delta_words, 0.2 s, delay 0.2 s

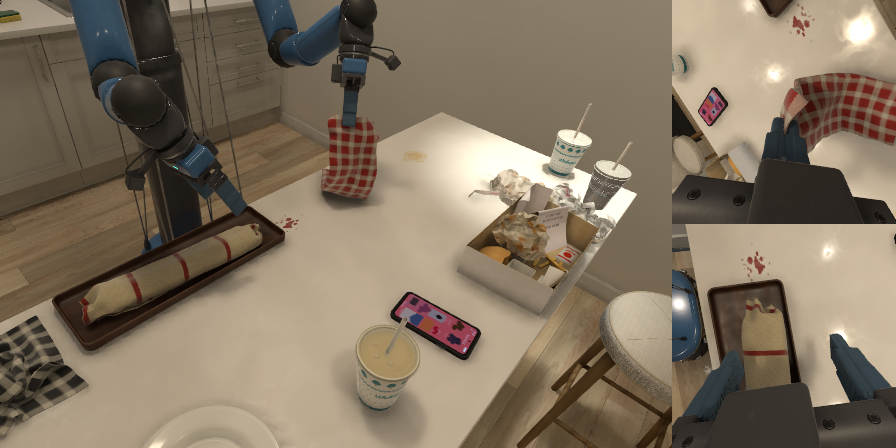R -168 484 655, 44 88 19, 71 -21 -68, 94. L 66 418 882, 0 89 -45, 2 45 89, 3. Base. Camera 1560, 6 63 78, 100 -9 0

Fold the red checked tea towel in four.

R right 0 L right 1 up 5 near 1 tipnear 1 cw 1 close 3 B500500500
